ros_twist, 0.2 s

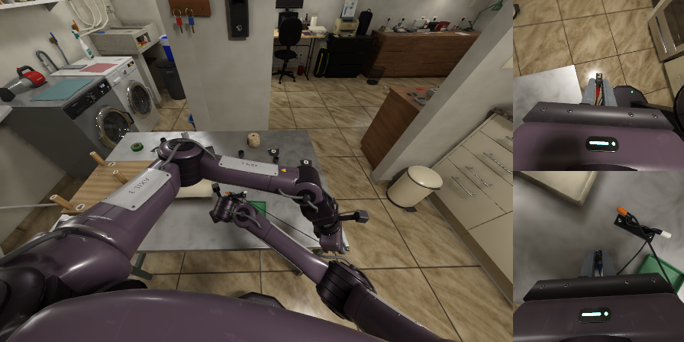R 453 216 18, 40 25 -88, 68 -72 10, 12. L 351 -206 131, -12 -56 -82, -99 11 6, 12. Base. Head 12 49. Camera 132 16 683, 64 13 -75, 20 -98 0

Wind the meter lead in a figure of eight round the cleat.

right_twist: {linear: {x: 0.000, y: 0.000, z: 0.000}, angular: {x: 0.00, y: 0.00, z: 0.00}}
right_gripper: {position: 0.000}
left_twist: {linear: {x: 0.003, y: -0.032, z: -0.135}, angular: {x: 0.05, y: 0.04, z: -0.01}}
left_gripper: {position: 0.000}
cmd_vel: {linear: {x: 0.000, y: 0.000}, angular: {z: 0.00}}
head: {pan: 0.00, tilt: 0.00}
